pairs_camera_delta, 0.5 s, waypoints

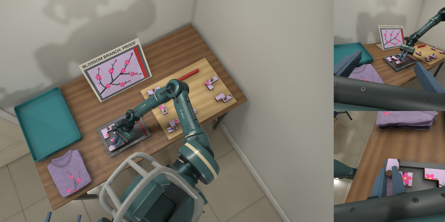R -279 183 1288, -51 76 40, -75 -62 22, 12. L -422 435 974, 9 -91 41, 99 13 7, 110. Base. Camera 1349, 0 -34 -94

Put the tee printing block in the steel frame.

R: position x=+1 y=+3 z=+11 rotation rx=+0.0 ry=+0.0 rz=+0.3 grip=-12 | L: position x=+1 y=+0 z=+0 | base forward=+0 left=+0 turn_left=+0.0
